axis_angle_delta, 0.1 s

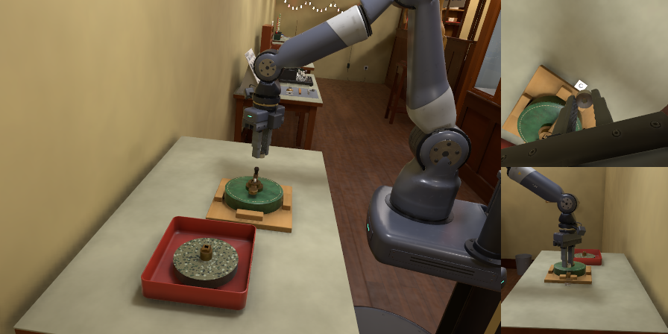R 481 41 92, 1 -1 -100, -43 -90 0, 25. Base. Camera 278 889 440, 24 -88 -41, -95 -29 8

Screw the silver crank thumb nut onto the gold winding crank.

position: -1.0 4.9 1.9; rotation: 0.03 0.04 1.00 10.0; gripper: 0.0
base: 0.0 0.0 0.0
